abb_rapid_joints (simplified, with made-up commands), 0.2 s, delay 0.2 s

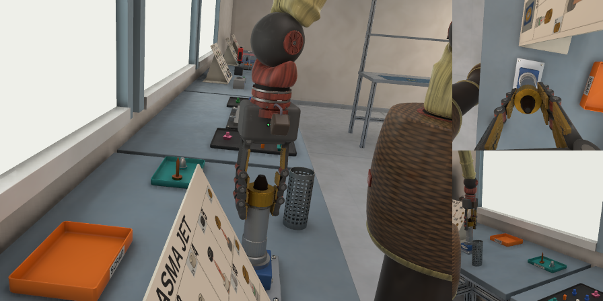R joints -44 26 28 96 -1 30 112, 430 386 157, 0 -1 -100, 92 38 0, 47. Torso joints 347. Camera 349 1022 460, 21 -92 -31, -96 -25 8
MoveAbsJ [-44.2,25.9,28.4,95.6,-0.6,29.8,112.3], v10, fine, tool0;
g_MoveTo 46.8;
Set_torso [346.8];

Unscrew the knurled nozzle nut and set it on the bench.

MoveAbsJ [-44.2,25.1,28.7,95.7,-0.2,29.5,55.9], v30, fine, tool0;
g_MoveTo 36.6;
